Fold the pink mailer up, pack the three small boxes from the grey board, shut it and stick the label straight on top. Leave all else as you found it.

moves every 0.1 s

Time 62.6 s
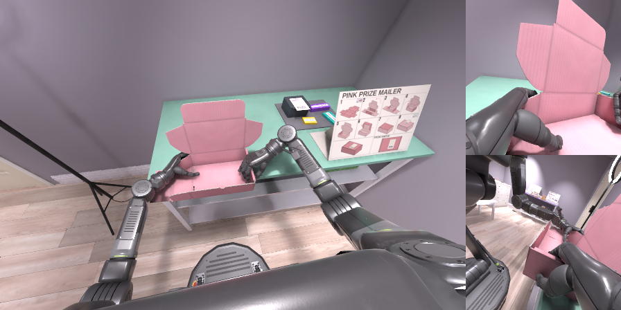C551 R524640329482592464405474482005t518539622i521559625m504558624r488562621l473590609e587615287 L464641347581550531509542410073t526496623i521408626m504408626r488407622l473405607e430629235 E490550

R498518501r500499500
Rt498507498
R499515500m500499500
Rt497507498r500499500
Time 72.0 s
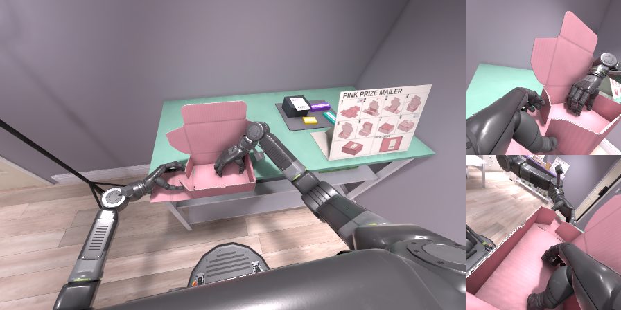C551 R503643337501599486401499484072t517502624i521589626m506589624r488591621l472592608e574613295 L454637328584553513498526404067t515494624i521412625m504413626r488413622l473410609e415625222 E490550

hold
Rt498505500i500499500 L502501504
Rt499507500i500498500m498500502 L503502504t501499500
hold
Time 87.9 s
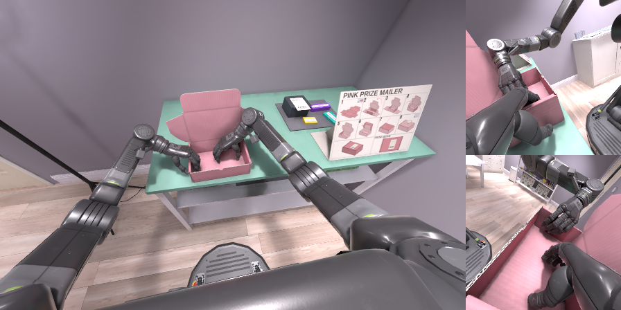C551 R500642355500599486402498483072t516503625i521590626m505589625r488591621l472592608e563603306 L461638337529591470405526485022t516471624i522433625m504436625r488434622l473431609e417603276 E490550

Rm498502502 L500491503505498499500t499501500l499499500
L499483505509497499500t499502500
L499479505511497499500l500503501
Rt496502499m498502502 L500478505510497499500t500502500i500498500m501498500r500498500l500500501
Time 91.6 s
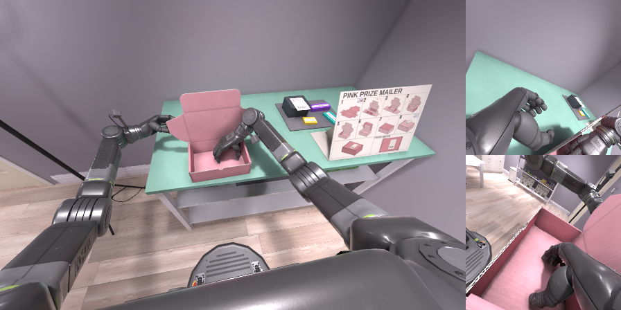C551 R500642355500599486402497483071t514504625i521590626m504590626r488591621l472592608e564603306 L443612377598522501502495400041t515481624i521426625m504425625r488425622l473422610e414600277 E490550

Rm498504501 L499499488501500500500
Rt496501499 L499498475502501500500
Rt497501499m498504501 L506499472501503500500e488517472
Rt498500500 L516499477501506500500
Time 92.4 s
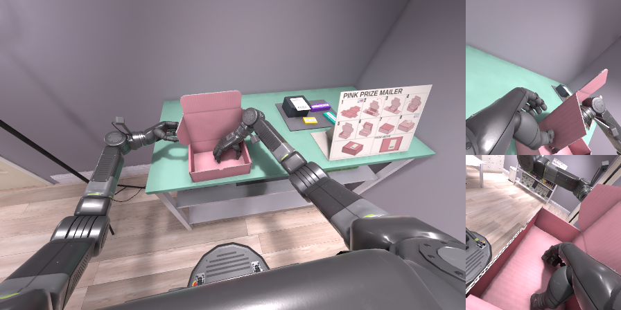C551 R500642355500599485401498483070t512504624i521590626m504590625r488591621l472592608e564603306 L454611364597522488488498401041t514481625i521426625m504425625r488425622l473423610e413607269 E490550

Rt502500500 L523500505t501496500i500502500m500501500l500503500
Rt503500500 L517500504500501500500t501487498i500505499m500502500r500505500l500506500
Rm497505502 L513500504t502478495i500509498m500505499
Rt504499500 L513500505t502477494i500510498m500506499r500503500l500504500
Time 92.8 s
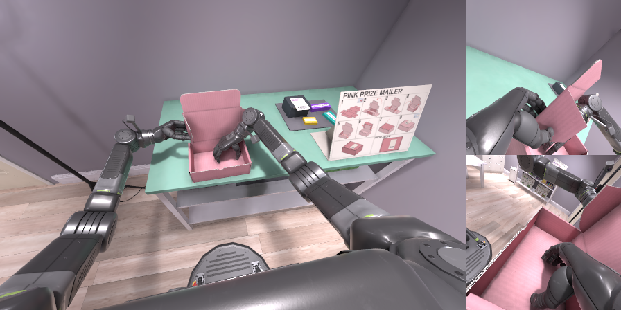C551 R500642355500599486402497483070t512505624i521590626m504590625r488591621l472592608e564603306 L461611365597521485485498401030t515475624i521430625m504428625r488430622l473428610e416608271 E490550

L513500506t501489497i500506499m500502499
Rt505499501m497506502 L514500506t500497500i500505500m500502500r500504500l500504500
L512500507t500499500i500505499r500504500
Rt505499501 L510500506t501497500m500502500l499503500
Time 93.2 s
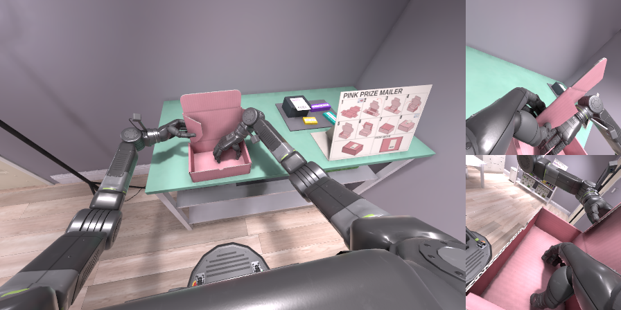C551 R500642355500599486402497482070t513505624i521590626m504589625r488591621l472592608e564603306 L466611367597521485485498401019t515468622i521436624m504432624r488434622l473432610e419608273 E490550

Rt506499500 L507501506t501493499i500504500m500503500r500503500l499502500
Rt506498500 L506500506t502491498i500503500l500502500
Rt507498500 Lt501490498i500504500m500503500r500502500l500503500
Rm496506501 Lt501491497i500505498m500504499r500503500l500503500
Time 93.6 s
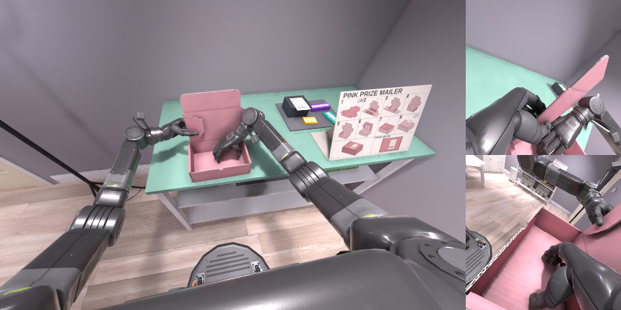C551 R500642355500599485402497482071t515504624i521590626m504590625r488591621l472592608e564603306 L468611368597521485485498401010t515463622i521440624m504435624r488437622l473435610e420607274 E490550

Lt501491497i500506498m500504499l500503500
Rt505498500m496506501 Lt501490497i500507498m500504499r500503500
Lt501490497
L501500501t501488496i499508498m500502500l500501500
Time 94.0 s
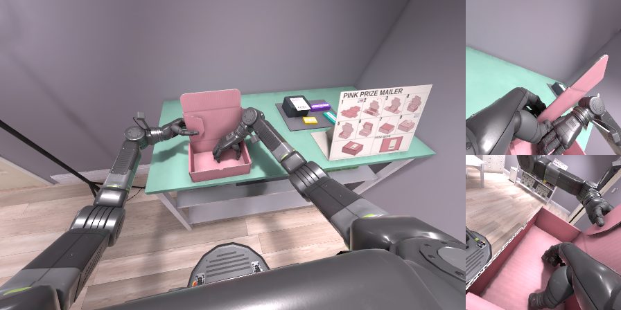C551 R500642355500599486402497482073t516504624i521590626m502593625r488591621l472592608e564603306 L468611368597521485485498401006t515462622i521441624m504440623r488440622l473438610e420607274 E490550

Rm499502502 Lt501486495i499510497m500502500r500502500l500502500
Rm499500502 Lt501485495i499511497m500503500
Rm500498502 Lt502484494i500512496m500503499l500502500
Rm500497502 Lt502482493i500513495m500504499r500502500l500502500
Rm500496502 Lt501485495i500511497m500503499
Rt502500501m500495502 Lt500495499i499503499m500501500r500500499l500499500
Rm500494502 L500500500t500500499i499500500m500499500r500499500
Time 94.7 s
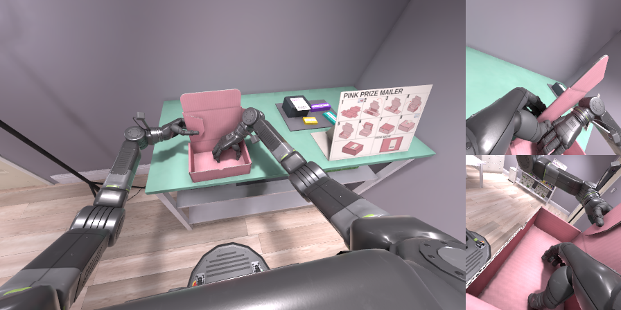C551 R500642356499599486402497483075t516503624i521590626m503595625r488591621l472592608e564603306 L468611368597521485486498401006t515462623i521441625m504442624r488443622l473441610e420607274 E490550

L490500498t500501500i499499500m500498500r500497500l500497500
Rm501493501 L477500496t500498500i500501500m500501500r500500501l499500500
Rt501500500m501492501 L466499494t500499500i500501500m500500499r500499500l500499500
L462497491499500499500t500500499i500499499m500498500r500498500l500498500
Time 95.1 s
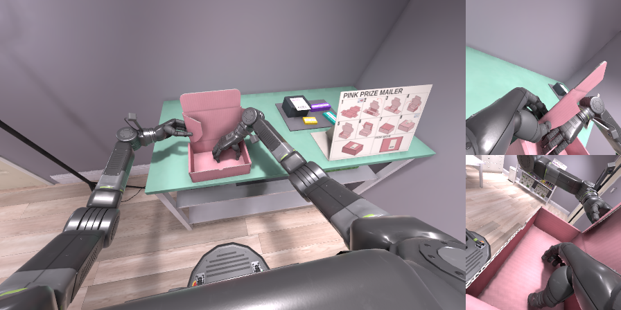C551 R499642356500599486401497483075t517503625i521590626m503594626r488591621l472592608e563603306 L459611366597521485485498401009t515464624i520439625m504441624r488442622l472439610e416606272 E490550

Rm501490501 L464489484499500495500t500503499i500496499m500495500r500495500l501495500
Rt500501500 L468482475499500492500t500502500i500498500m500498501r500497500l500498500e479504478
Rt499502500m501490501 L471476470499500489500t500507501i500496501m500496501r500492500l500493500e478507472
R506512496m501489500 L473474467499500490500t500507501i500496501m500496501e480507470
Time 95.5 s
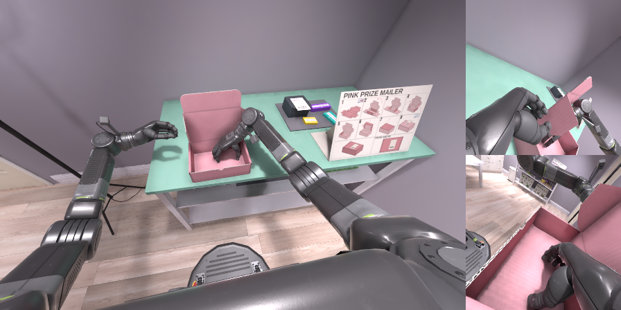C551 R499642356499599486401497483075t517502625i521590626m504594626r488591621l472592608e564603306 L445604357598511486486498401015t515466623i520436625m504437624r488437622l473434610e408607264 E490550

R506504496t499503500 L474480469504500499500t500507501m500495501
R506492496m501488500 L475487471510501511500i501498500
R505474493 L479497477513502520500t500503500i501498500m500498500r500499500l500499500
R503456490t499502500i500498500m500496500r500497500l500497501 L483503482515502524500t500503500i500498500m500498500r500499500l500498500
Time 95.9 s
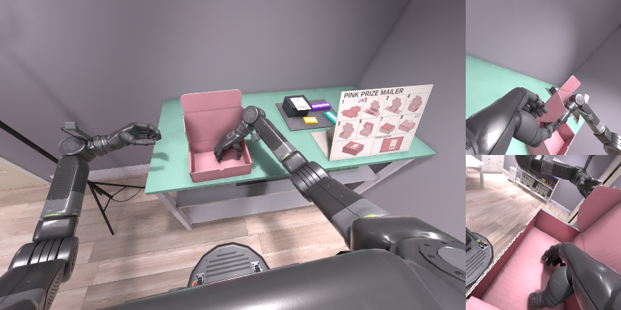C552 R501638354501599484401499484067t516504625i521590626m505582625r488591621l472592608e565603305 L434599344596524487485507401026t515473624i521433625m504432625r488431622l473430610e400607253 E490550

R506450487501504499500i500499500m499502500r500496500 L486507484516502526500i500498500
R511453487501509500500t500508500i500497500m499501500r500495500l500496501 L487508484517501527500r500499500
R517463490502517500500t500504500i500497500m500503500 L488508485517501528500i500499500m500499500
R522474493503524500500t500503500i500496500m500501500r500497500l500497500 L488509485516501528500t500502500i500499500m500499500r500498500l500499500
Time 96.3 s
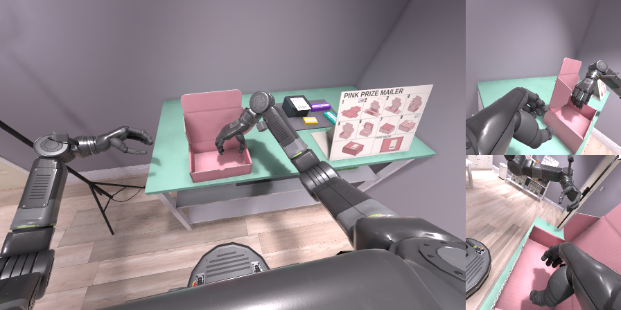C551 R505620349500599487400499497060t515510625i521587626m504583625r488586621l472588609e573603305 L427605339579561495477523405030t515475624i521431625m504431625r488430622l473428610e393604245 E490550

R525483494504528500500i500500499m500500499 L489509485516502527500i500499500m500499500
R526488495504530500500t500506500i500498500m500497500r500498500l500498500 L489509484516502527500i500499500m500499500
R525490496504531499500t500501500i500498500m500499500r500498500 L489509484516501527500i500499500
R525491496504531499500t500503500i500497500m500499500r500498500l500498500 L488510485516501527500t500501500i500499500m500499500r500499499l499499500
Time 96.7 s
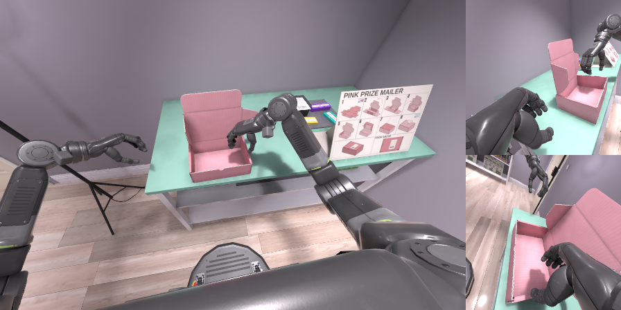C551 R515614348496600494408499539056t515513625i521584625m504582625r488583621l472585609e584607297 L421610333549587511464532412033t515477624i521429625m504429625r488429622l473427610e387602234 E490550

R525491496505530500500t500509499i500493500m500497500r500498500e516511480 L488511485516502527500i500499500m500499500
R525492497505530500500t500501500i500496500m500498500r500498500l500498500e512510481 L490510485515502525500
R525492497504530499500t500504500m500498500r500498500e509508484 L495506490510501516500
R523492497504528499500t500496500
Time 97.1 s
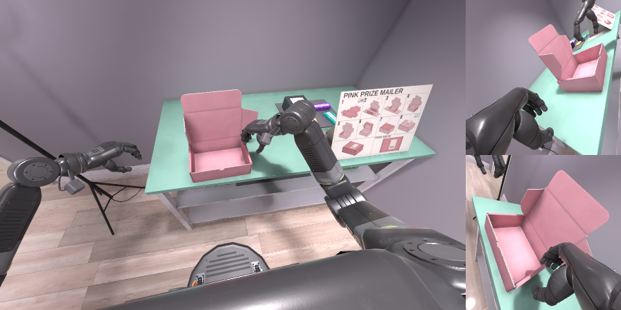C551 R525610347495600503433495574049t515516624i521579625m504580625r488581621l472583609e590611289 L415614329518594529451534420034t515478624i521429625m504429625r488428621l472426610e385600223 E490550

R514495498502518500500
R505498500501507500500 L500500501
hold
hold
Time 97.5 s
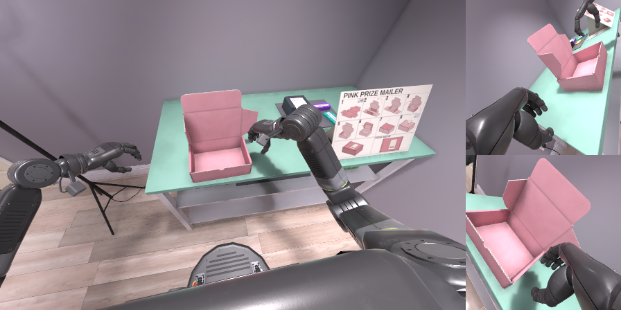C551 R529609347496600506447493584051t515514624i521579625m504580625r488580621l472583609e591612287 L415614328518594529451534420034t515478624i521429625m504429625r488428621l472426610e385600223 E490550

hold
R501500499
hold
L501499498
hold
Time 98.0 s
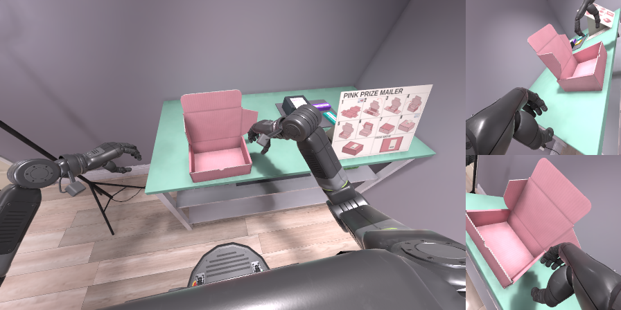C551 R529609347496600506446493584051t515514624i521579625m504580625r488580621l472583609e591612287 L415614328518594529451534420034t515478624i521429625m504428625r488428621l472426610e385600223 E490550

L501499499
L501499500
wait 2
R501480500
R501461500
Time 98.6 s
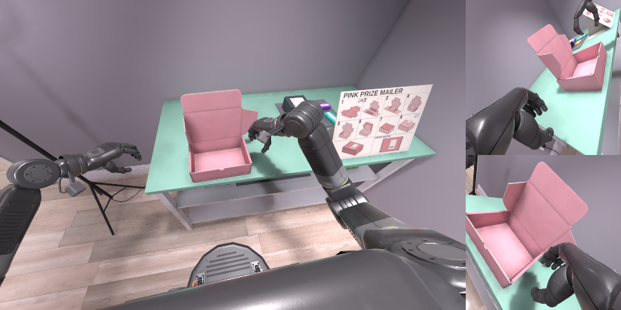C551 R529604347496600506446493584051t515514624i521579625m504580625r488580621l472583609e590611289 L415614328518594529451534420034t515478624i521429625m504428625r488428621l472426610e385600223 E490550

R500451501e497473534
R500455500e507465532
R501471500e509473520
R501489500e505488507
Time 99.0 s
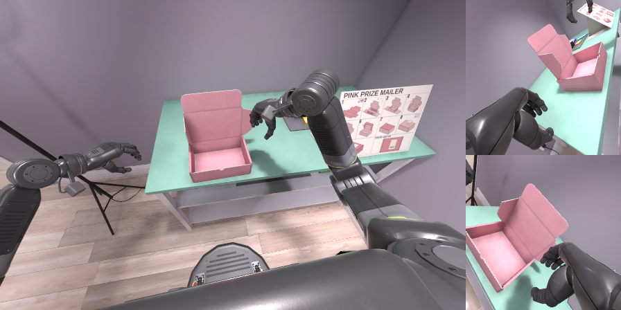C551 R529589347497600506446493584051t515514624i521579625m504580625r488580621l472583609e592600300 L415614328518594529451534420034t515478624i521429625m504428625r488428621l472426610e385600223 E490550

R501499499
hold
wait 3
R502499499
hold
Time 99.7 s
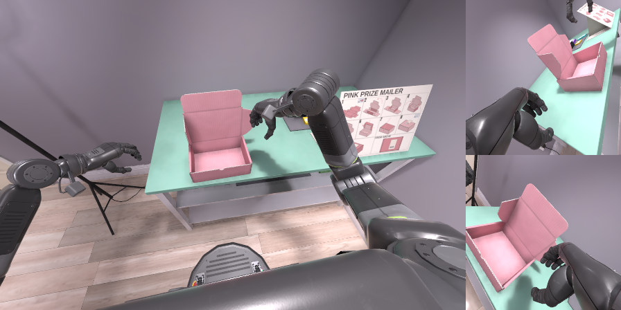C551 R529589347496600506446493584051t515514624i521579625m504580625r488580621l472583609e592599301 L415614328518594529451534420034t515478624i521429625m504428625r488428621l472426610e385600223 E490550

hold
hold
B500499502
B498495508
B496488517
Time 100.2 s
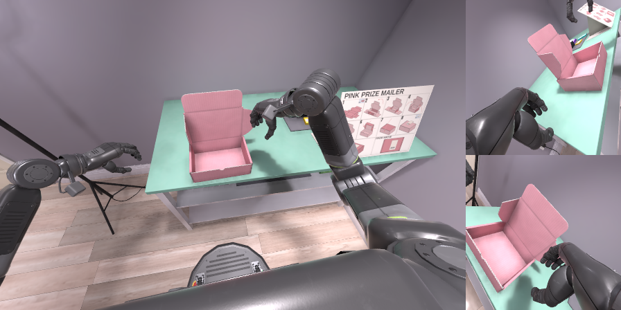C551 R529589347497600506446493584051t515514624i521579625m504580625r488580621l472583609e593599300 L416614328518594529451534420034t515478624i521429625m504428625r488428621l472426610e386600223 E490550

B494482526
B492476535
B491470543
B490465550
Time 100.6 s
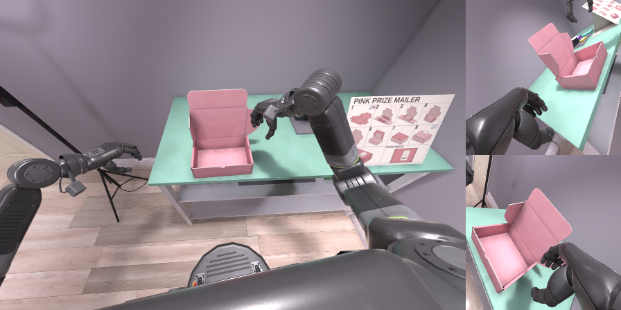C551 R529589347497600506446493584051t515514624i521579625m504580625r488580621l472583609e593599300 L416614328518594529451534420034t515478624i521429625m504428625r488428621l472426610e385600223 E490550

B488461557
B487456564
B487453568
B486449573
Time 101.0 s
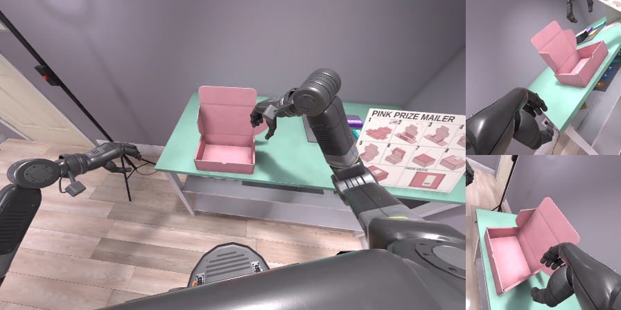C551 R529589347497600506446493584051t515514624i521579625m504580625r488580621l472583609e593599301 L416614328518594529451535420034t515478624i521429625m504428625r488428621l472426610e385600223 E490550

B486447578
B486446579
B485444580
B485444581
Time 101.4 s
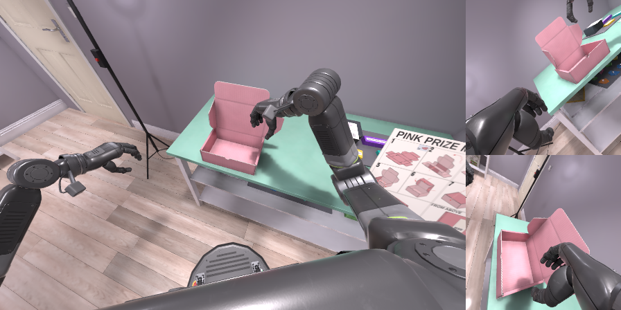C551 R529589347497600506446493584051t515514624i521579625m504580625r488580621l472583609e593599301 L416614328518594529451535420034t515478624i521429625m504428625r488428621l472426610e385600223 E490550

B485445580
B485446579
B486447577
B487450573
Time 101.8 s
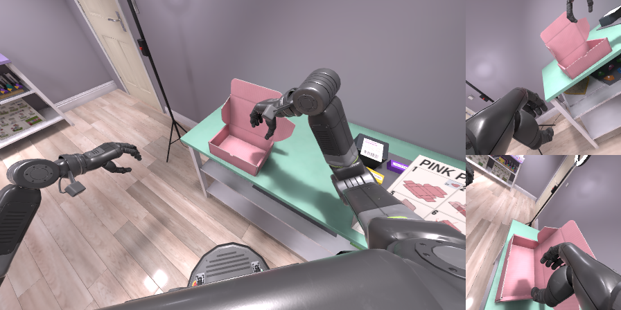C551 R529589347496600506446493584051t515514624i521579625m504580625r488580621l472583609e593599303 L415614328518594529451535420034t515478624i521429625m504428625r488428621l472426610e388600219 E490550

B487452568
B487457562
B489462556
B490466550
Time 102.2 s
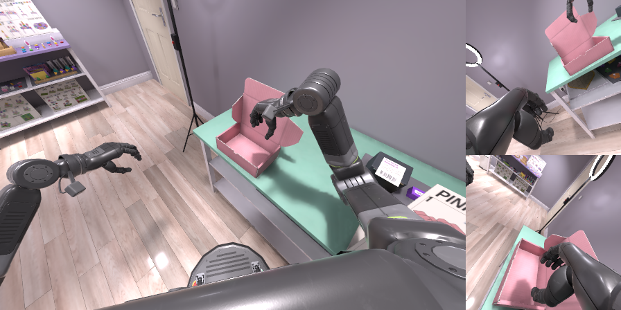C551 R529589347496600506446493584051t515514624i521579625m504580625r488580621l472583609e592599301 L415614328518594529451534420034t515478624i521429625m504428625r488428621l472426610e384600223 E490550

B491472541
B493477533
B495483526
B496489517
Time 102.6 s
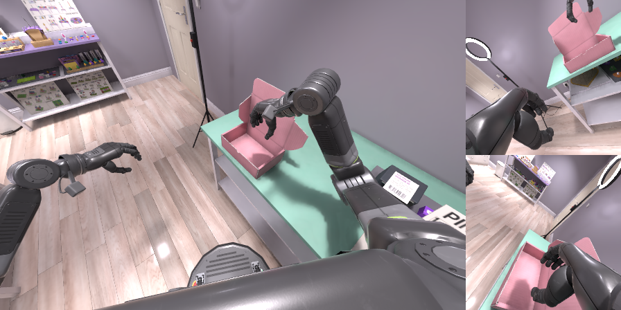C551 R529589347496600506446493584051t515514624i521579625m504580625r488580621l472583609e592599302 L415614328518594529451534420034t515478624i521429625m504428625r488428621l472426610e385600222 E490550

B498495507
hold
hold
hold
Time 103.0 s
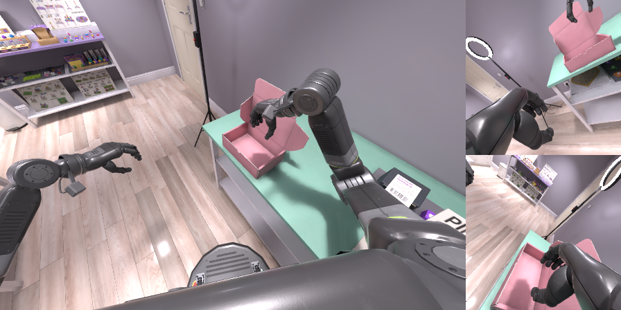C551 R529589347496600506446493584051t515514624i521579625m504580625r488580621l472583609e592599301 L415614328518594529451534420034t515478624i521429625m504428625r488428621l472426610e385600223 E490550

hold
hold
Re506496500
Re519484501
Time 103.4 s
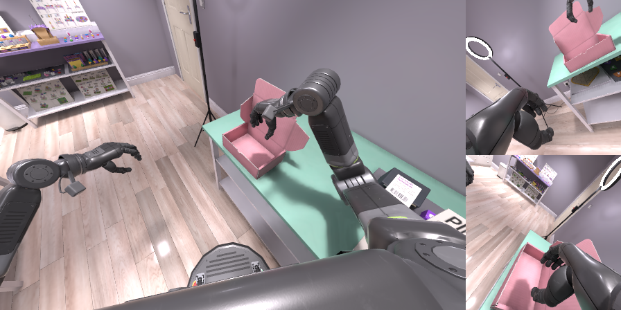C551 R529589347497600506446493584051t515514624i521579625m504580625r488580621l472583609e593599301 L415614328518594529451534420034t515478624i521429625m504428625r488428621l472426610e385600223 E490550

Re529474502
Re531469501
Re530467500
Re526466500
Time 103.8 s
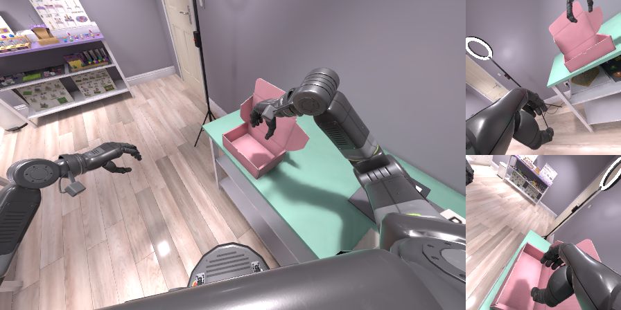C551 R529589347497600506446493584051t515514624i521579625m504580625r488580621l472583609e605586301 L415614328518594529451534420034t515478624i521429625m504428625r488428621l472426610e385600223 E490550

Re523466499
Re520466499
Re517467498
Re514469498
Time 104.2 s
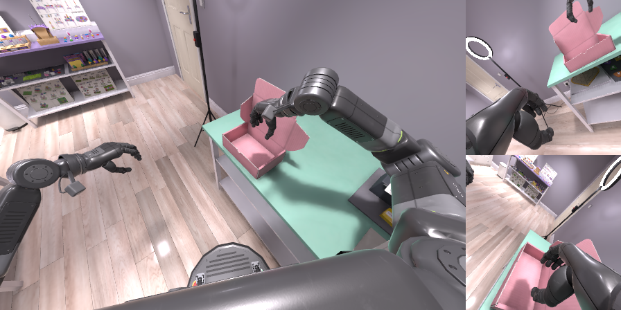C551 R529589347497600506446493584051t515514624i521579625m504580625r488580621l472583609e613572301 L415614328518594529451534420034t515478624i521429625m504428625r488428621l472426610e385600223 E490550

Re512469498
Re510470498
Re507477498
hold
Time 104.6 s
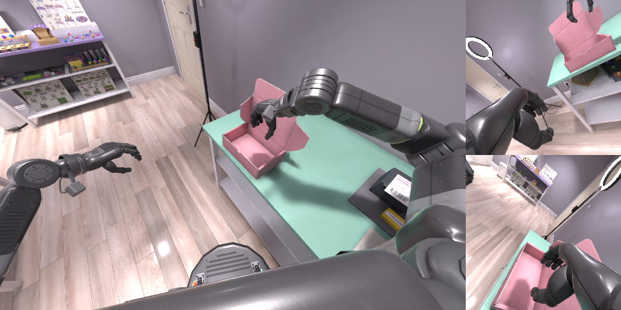C551 R529589347497600506446493584051t515514624i521579625m504580625r488580621l472583609e618561300 L415614328518594529451534420034t515478624i521429625m504428625r488428621l472426610e385600223 E490550

hold
hold
R521504487501492499500i500501500m500501500r500501500
R542509473502484498500t500499500l500501500
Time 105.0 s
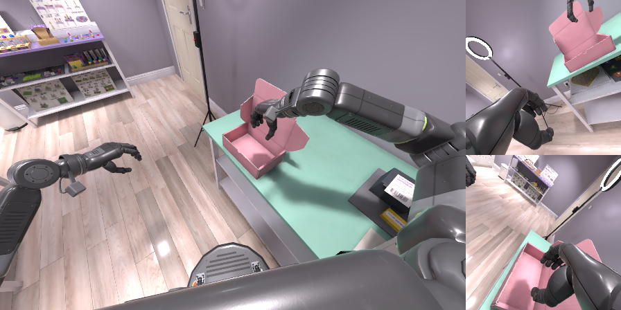C551 R532590345497600506443493582051t515514624i521580625m504580625r488581621l472583609e621560297 L416614328518594529451534420034t515478624i521429625m504428625r488428621l472426610e385600222 E490550

R555511466503481498500i500501500
R555511465503480499500t500498500i500502500m500501500r500501500
R554511466502480499500m500501500l501501500
R553511467502481498500m500502500r500502500
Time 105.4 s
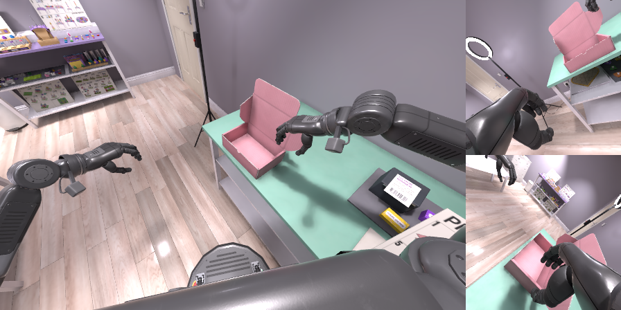C551 R554595331497599510422492562054t515512624i521582625m504581625r488582621l472584609e638552268 L415614328518594529451534420034t515478624i521429625m504428625r488428621l472426610e384600223 E490550

R552511468502481498500t500499500r500501500
R553511468502480498500t500499500i500501500r500501500l500501500e505477438
R553511469502480498500t500499500m500501500r500501500e500483446
R553512469502480499500t500498500i500501500m500501500l500501500e497490454
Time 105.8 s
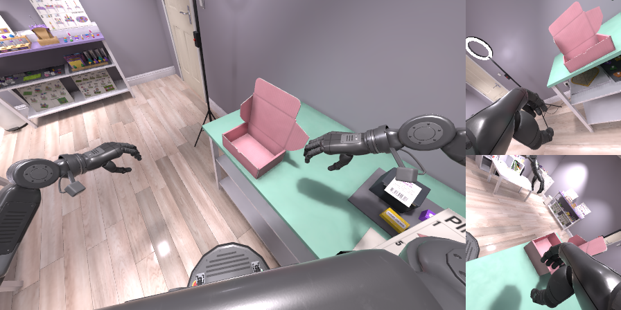C551 R576599318497599513408492538056t515511624i521582625m504582625r488583621l473585609e641542241 L415614328518594529451534420034t515478624i521429625m504428625r488428621l472426610e385600223 E490550

R553512468502480499500i500501500r500501500e495495461
R553512468502480498500i500502500m500501500r500501500l500501500e495499466
R553512468502480497500i500501500m500501500r500501500
R553512468502480498500t500499500i500501500m500502500r500502500l500501500
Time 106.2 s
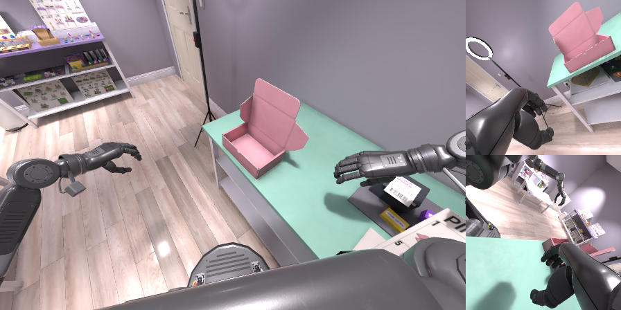C551 R599605305495599516401493511059t515510624i521584625m504584625r488584621l472586609e639540225 L415614328518594529451535420034t515478624i521429625m504428625r488428621l472426610e384600223 E490550

R552512468501480498500i500501500
R553512468501480497500t500498500l500501500
R553512468501480497500t500499500i500501500
R553512468501480498500t500499500i500501500m500501500r500501500l500501500
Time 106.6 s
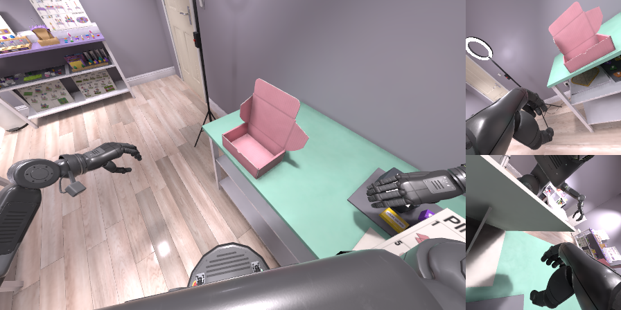C551 R621610291493598518402496483062t515509624i521585625m504585625r488585621l472588609e637541219 L415614328518594529451534420034t515478624i521429625m504428625r488428621l472426610e384600223 E490550

R552513469501480498500t500499500i500501500
R549516471501481497500i500501500m500501500r500501500l500501500
R541523476501484497500
R531527482500488498500
